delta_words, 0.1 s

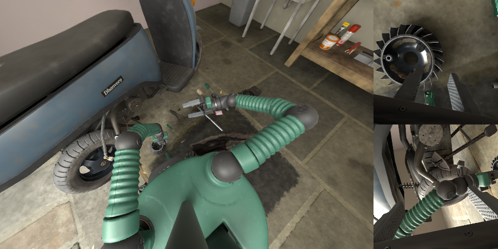R 6 625 413, -96 27 -10, 27 96 2, 110. L -194 970 337, 0 100 0, 95 0 30, 45. Camera 1057, 0 89 46, 100 0 0

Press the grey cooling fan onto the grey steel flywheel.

R right 0 L left 1 down 19 away 1 tipaway 0
